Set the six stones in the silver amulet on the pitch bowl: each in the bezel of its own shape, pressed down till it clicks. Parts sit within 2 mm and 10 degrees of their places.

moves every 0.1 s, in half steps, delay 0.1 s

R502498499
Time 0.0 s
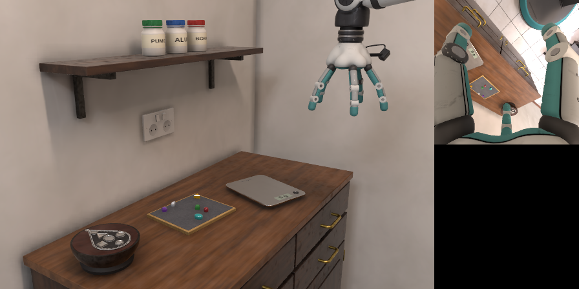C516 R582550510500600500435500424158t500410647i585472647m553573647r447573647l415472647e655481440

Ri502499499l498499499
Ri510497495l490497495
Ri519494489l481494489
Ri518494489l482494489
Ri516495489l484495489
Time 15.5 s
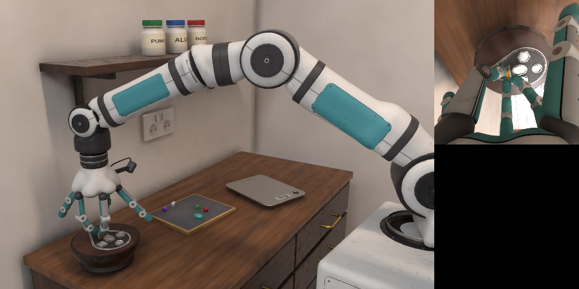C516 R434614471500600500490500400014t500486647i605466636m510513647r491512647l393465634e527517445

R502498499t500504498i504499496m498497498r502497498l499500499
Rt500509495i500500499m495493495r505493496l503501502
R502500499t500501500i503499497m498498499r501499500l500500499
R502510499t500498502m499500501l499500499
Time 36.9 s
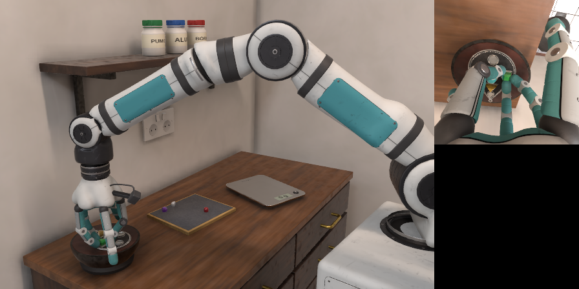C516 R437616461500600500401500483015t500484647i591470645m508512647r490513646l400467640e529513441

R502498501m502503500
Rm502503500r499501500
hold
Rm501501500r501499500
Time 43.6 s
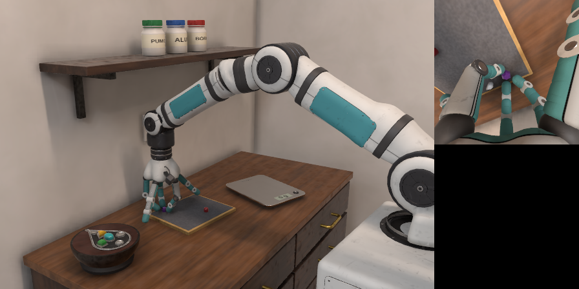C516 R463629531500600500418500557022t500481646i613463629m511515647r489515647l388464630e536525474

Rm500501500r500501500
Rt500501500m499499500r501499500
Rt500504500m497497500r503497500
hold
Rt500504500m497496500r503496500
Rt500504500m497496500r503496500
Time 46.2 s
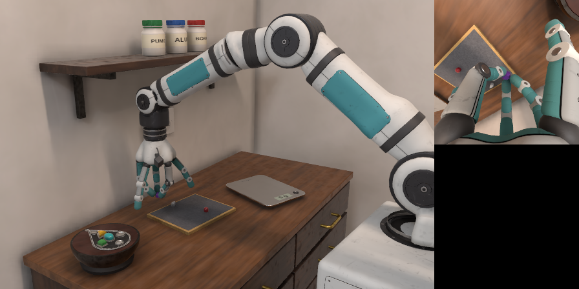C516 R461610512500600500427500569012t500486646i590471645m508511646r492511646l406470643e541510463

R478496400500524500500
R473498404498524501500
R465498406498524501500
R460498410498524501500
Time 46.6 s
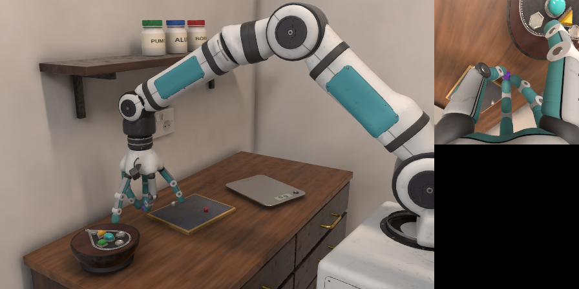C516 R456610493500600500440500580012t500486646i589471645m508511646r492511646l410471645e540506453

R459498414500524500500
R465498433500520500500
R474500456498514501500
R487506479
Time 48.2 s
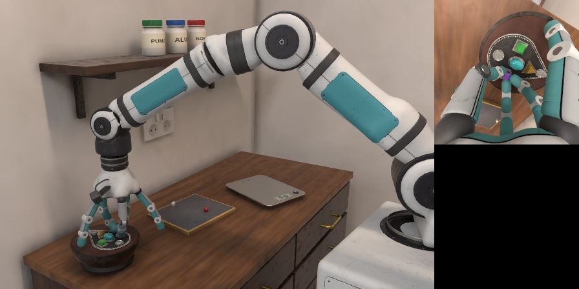C516 R444616472500600500458500591012t500486646i589471645m508511646r492511646l411471645e533509445

R504502499t500505498m498497498r503497498
Rt500502499m499499499r501499499
Rt500499500m500501500r500501500
hold
Rt500499500m500501500r499501500
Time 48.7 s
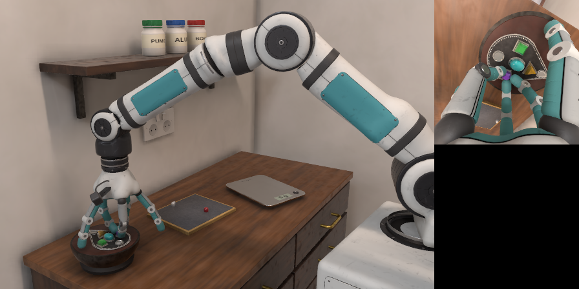C516 R444616472500600500458500591014t500485646i589471645m509512647r491512647l411471645e533510445

Rt500499500m501501500
R502498501t500498500m501502500r499502500
Rm501501500r499501500
Ri507498497m501501500r499501500l493498496
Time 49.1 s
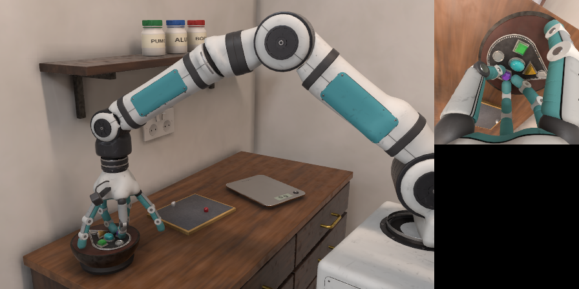C516 R444616472500600500458500591017t500483647i589471645m510513647r490513647l411471645e533510446

Ri515495491m501501500l487495492
Ri516495491l486495491
Ri514495490r500501500l486495490
Ri510497492l489496491
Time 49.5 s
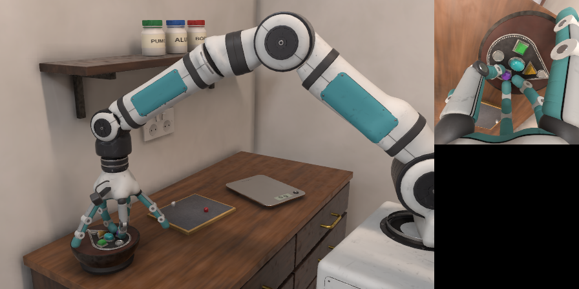C516 R444616472500600500458500591019t500482647i604466637m511514647r489514647l398467638e533510446

Ri504499496l492497493
R502488499i506498495l495498496
R502478499t500502500m499499500r501499500
R502478501t500505500m497496500r503496500l499500499
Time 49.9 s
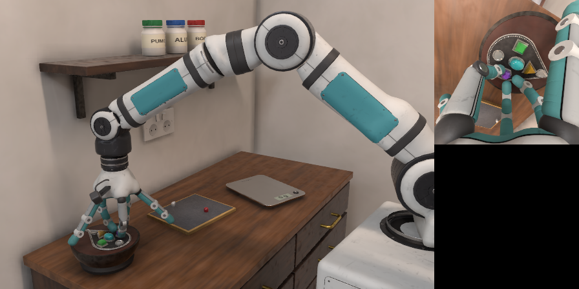C516 R444615472500600500458500591020t500482647i608465633m511514647r490515647l388463629e533509445

R502486501
R502492501t500505500m497496500r503496500
hold
Rt500507497i501500499m496495497r504495497l501500501
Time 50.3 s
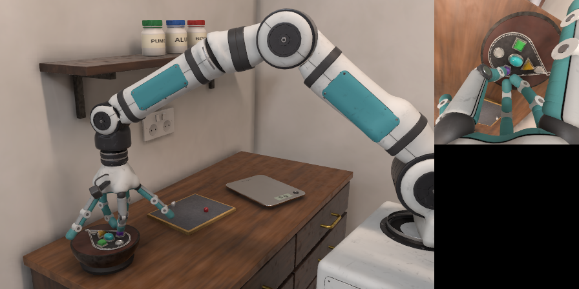C516 R444613472500600500458500591009t500488647i611464631m508511647r492511647l388464629e534508445

Rt500501500i502499498m499499500r501498500l499500500
R504500499t500503498m498497498r502497498l500500501
R504502499t500508495i499500500m494493495r506493495l504501504
R502510499t500499501i501500499m499500500r501500500l501500500
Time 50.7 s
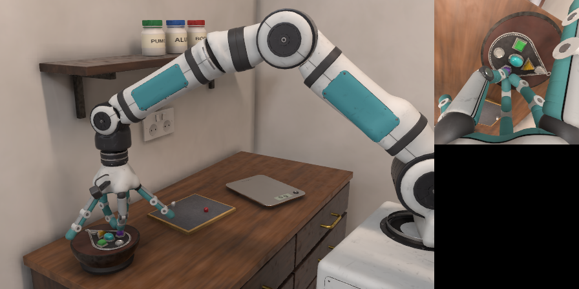C516 R445613472500600500458500591003t500492645i612463630m507508646r493508646l388464630e534508445

R502520501t500503499i499500500m496497498r504496498l501500501
R502522501t500499501i497501502m498501500r502500500l505502504
R502528501t500501499m497498498r503498498l506502505
R502528501
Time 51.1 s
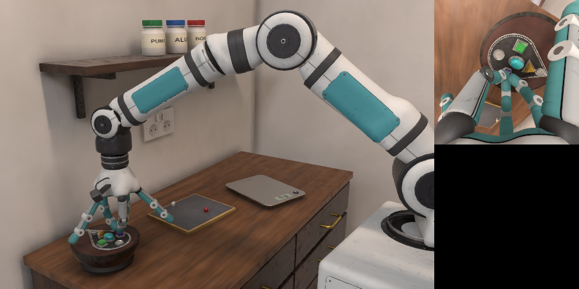C516 R445615472499600500458500591001t500494644i605466636m506507646r493507646l392465633e533509445

R502528501l505502503
hold
Ri505499496l501500501
R502524501i504499497
R502504501t500498501m499500500r501500499l497499498
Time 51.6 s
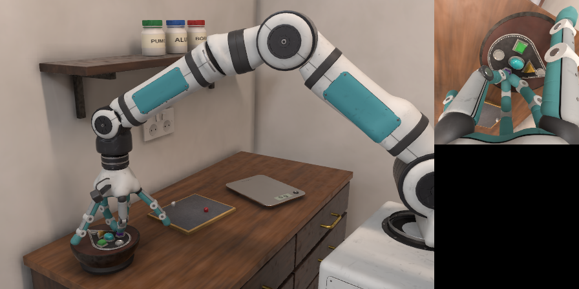C516 R444615472499600500458500591001t500494643i602467638m506507645r493507646l397467637e533509445

R503482503t500493503i504499497m502504501r499504500l494498495
R509472508500504500500t500489503i508497493m504507501r497506501l491497493
R518472518500508500500r497506501
R537484539500516500500i506498494
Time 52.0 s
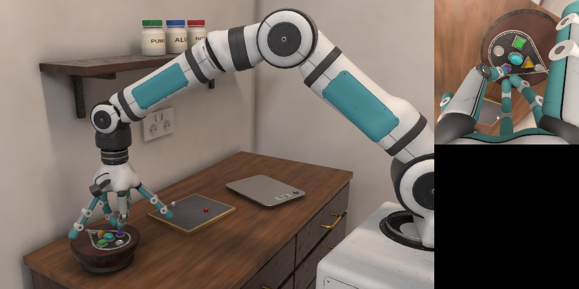C516 R445612473500600500460500591013t500485646i608465633m509511646r492511646l390464631e535508445

R552494560500526500500
R564498574500532500500r499501500
R568498580500536500500i502499498
R571498583502536499500i502499498
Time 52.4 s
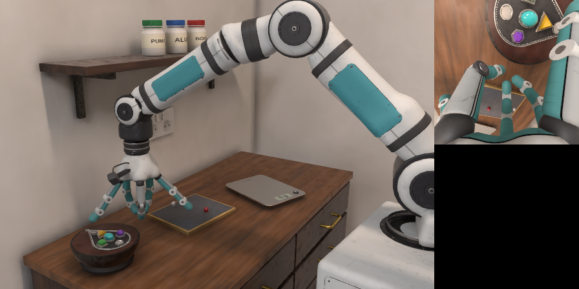C516 R455611484500600500476500597019t500483646i609465633m510514646r490514646l388463630e540504450

R571498583502536499500
R571498581500536500500i504499496
R571498581500536500500
R569500583500536500500
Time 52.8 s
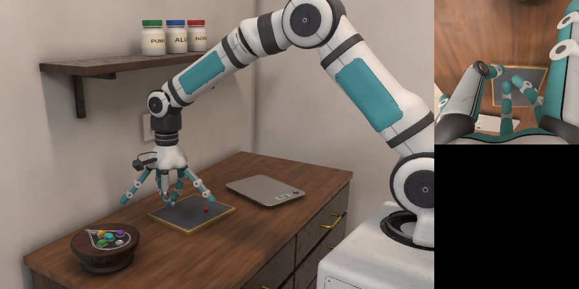C516 R472610505499600500507500600019t500483646i609464633m510514646r490514646l388463630e548501456

R569506582500536500500
R568520578502536499500
R564538573501532498500
R552556560499526498500
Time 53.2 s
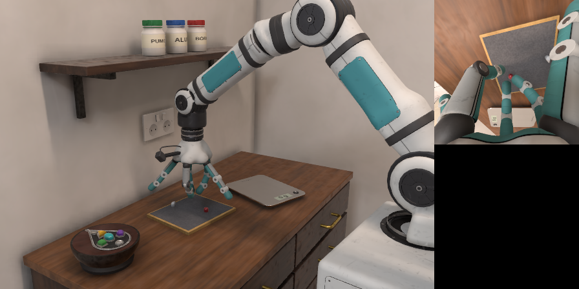C516 R487614522500600500534500594019t500483646i609464633m510514646r490514646l388463629e553500463

R539566545500520500500
R522554525
R509534508502504499500
R502514499
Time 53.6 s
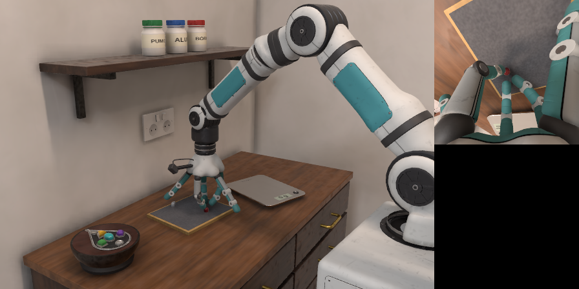C516 R493626531500600499545501589019t500483646i609464633m510514646r490514646l388463629e553506471

hold
hold
hold
R502502499
R502508499501498502500
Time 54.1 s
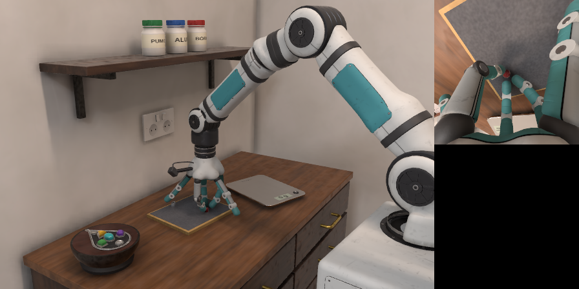C516 R493628530500600500545500589019t500483646i609464633m510514646r490514646l388463629e552506471

R502508499
R502506499
hold
hold
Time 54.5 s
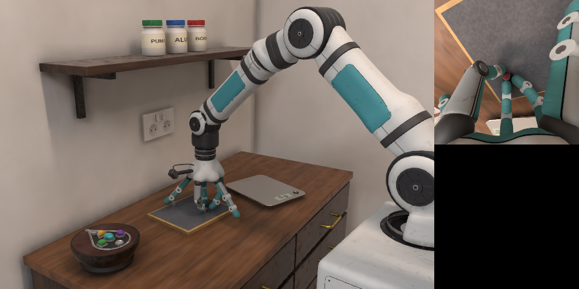C516 R493629530500600500545500590019t500483646i609464633m510514646r490514646l388463629e552507472

Rt500501500m499499500r501499500
Rt500504500m497497500r503497500
hold
Rt500504500m497496500r503496500
Rt500504500m497496500r502496500
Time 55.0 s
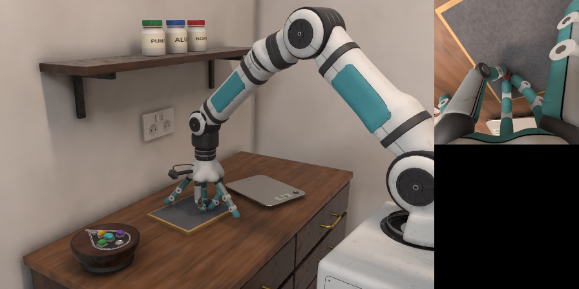C516 R493629530500600500545500590012t500486646i609464633m508512646r492512646l388463629e552507472

Rt500501500m500499500r500499500
Rt500503498i503499497m499498498r502497498l501500501
Rt500507495i499500500m497495496r504495496l505502504
Ri496501503l506502505
R502494499t500507497i495502504l506502505
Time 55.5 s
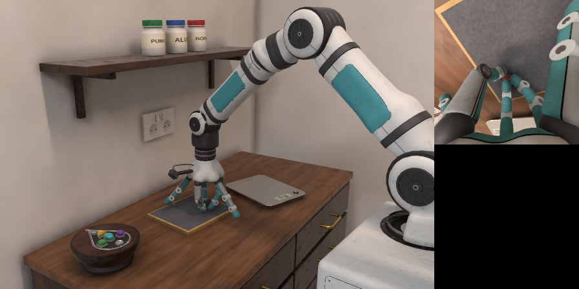C516 R493629530500600500545500590010t500487646i608465633m508510646r492511647l389464631e552507472

R502488499t500506497i496501503m496496497l506502505
R502476499i498501501l506502505
R504468501l506502504
R502478501i501500499l506502504
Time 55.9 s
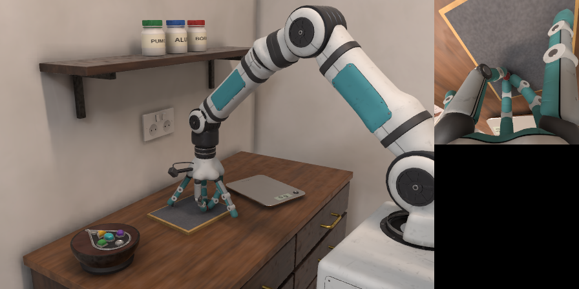C516 R493627530500600500545500590010t500487646i599468641m507510646r493511646l397466637e552506471

R502492499l506502504
Rl507502504
hold
R501492498
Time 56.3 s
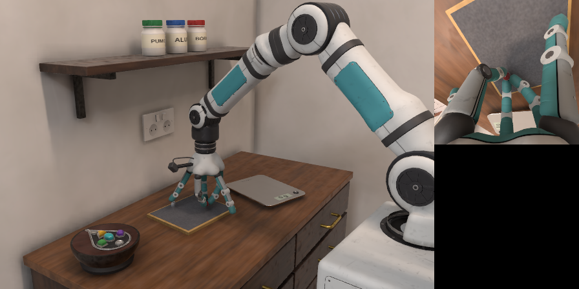C516 R493624530500600500545500590010t500487646i595469643m507510646r493511646l404469642e553505470

R494472487500504500500l503501501
R483448472500506500500
R468436451500508500500l503501501
R457438434500512500500
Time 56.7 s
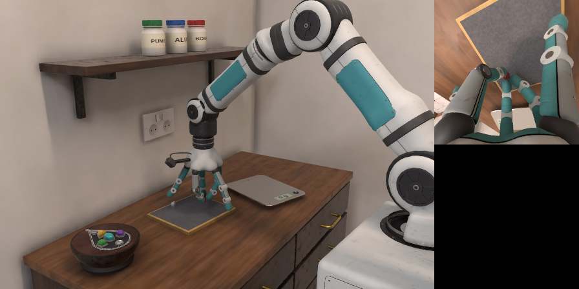C516 R491619527500600500547500588010t500487646i595469643m507510646r493511646l409470644e554502467

R446460420500514500500
R440484412500514500500
R439498410498516501500
R439498410498516501500
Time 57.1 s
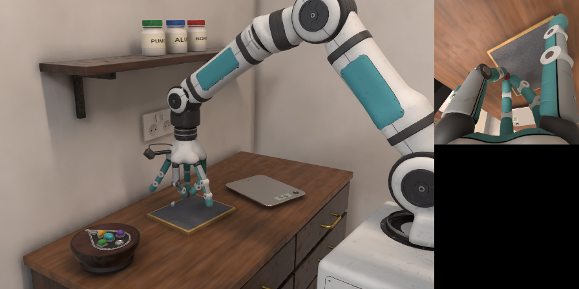C516 R479610510500600501555499583010t500487646i595469643m507510646r493511646l410471645e552499458

R441498409498516501500
R441498409500516500500
R441498409500516500500
R439498410498514501500
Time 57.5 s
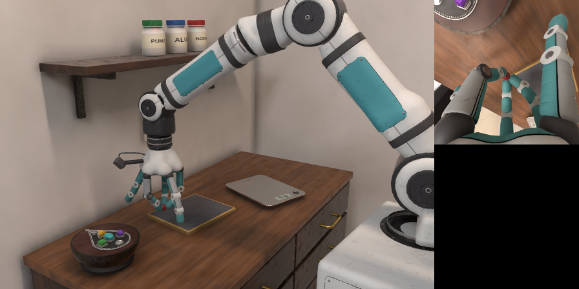C516 R465610490500600501565499576010t500487646i595469643m507510646r493511646l410471645e546500451

R439498410498514501500
R442498413501516502500
R452498425501514502500
R464500444499510502500
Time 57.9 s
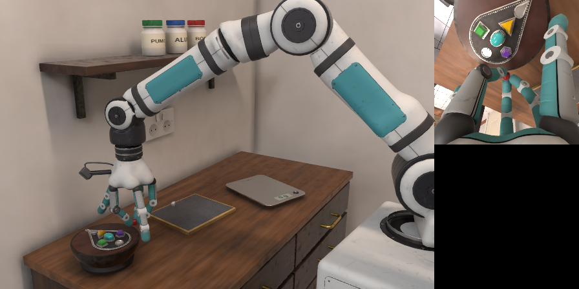C516 R451610471501600501574499567010t500487646i595469643m507510646r493511646l410471645e539503444

R481506470
R495512489
R501516498
R504518499
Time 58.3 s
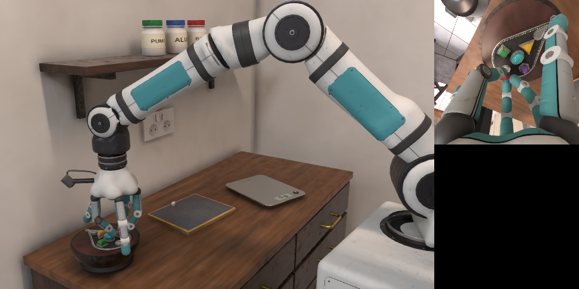C516 R446612463500600500577500564010t500487646i595469643m507510646r493511646l410471645e536506441

R502512501
R502502501
hold
hold
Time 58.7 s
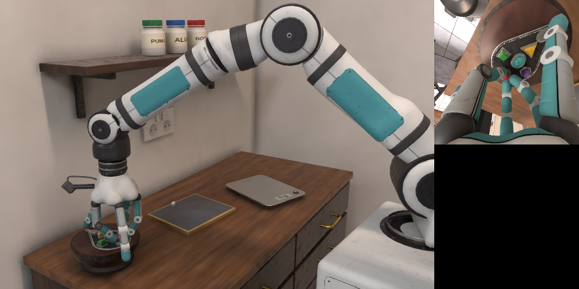C516 R446615463500600500577500564010t500487646i595469643m507510646r493511646l410471645e535506441

R504500499
R504502499
R502502499
R502502501
R502502501
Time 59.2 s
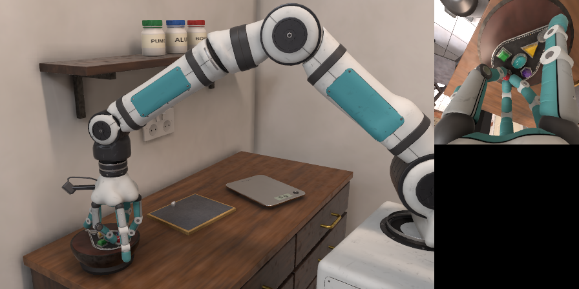C516 R446615462500600500577500564010t500487646i595469643m507510646r493511646l410471645e535507441

R502502501t500505498i503499498m497498499r503496498
R502500499t500502499i501500499m499499499r501499499
Rt500499500i501500500m501500500r500501500
Rm501500500
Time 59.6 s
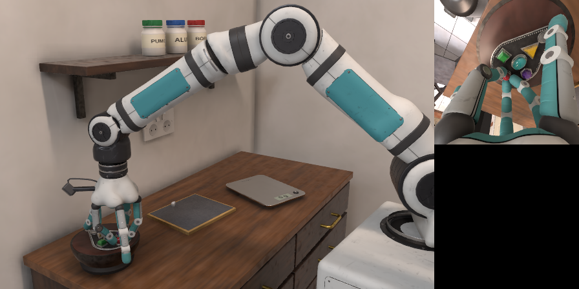C516 R446616462500600500577500564010t500487647i595469643m507511646r492511647l410471645e535507441

Rt500499500i502499499m501501500r500501500
Rt500499500r499501500
Rt500498500i503499498m501502500r498501500l496499498
hold
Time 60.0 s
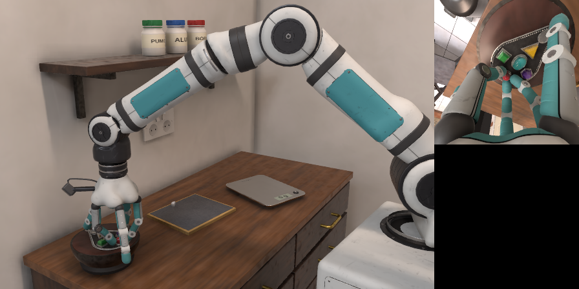C516 R446616462500600500577500564013t500486647i596469643m509512647r492513647l410471645e535507441

Ri506498496r499501500l492497496
Rt500499500i506498496l487496492
Ri509497493l485495490
Ri506498495l488496492
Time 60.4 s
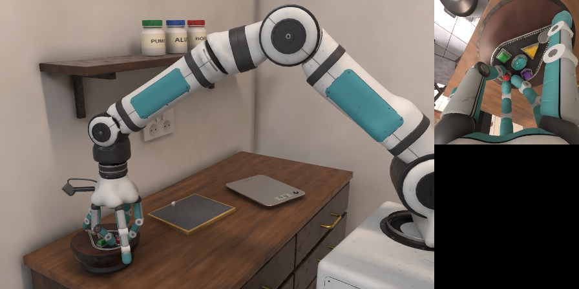C516 R446616462500600500577500564017t500484647i600468640m509513647r490513647l402468640e535507441

Ri510497492l491497493
Ri510497491m501500500
Ri509497492
Ri507498494
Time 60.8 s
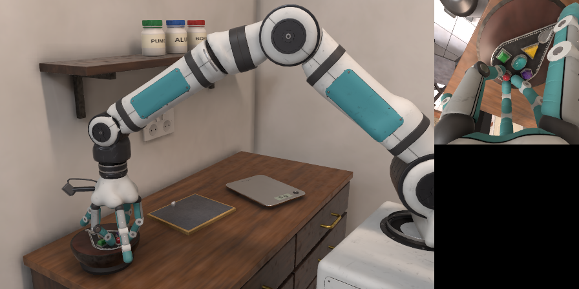C516 R446616462500600500577500564017t500484647i607465635m509513647r490514647l389464631e535507441

R504488501i506498494l499500499
R504478501t500502500i504499496m499499500r501498500
R504476501t500505500m497496500r503496500
R502484501i502499498r503496500
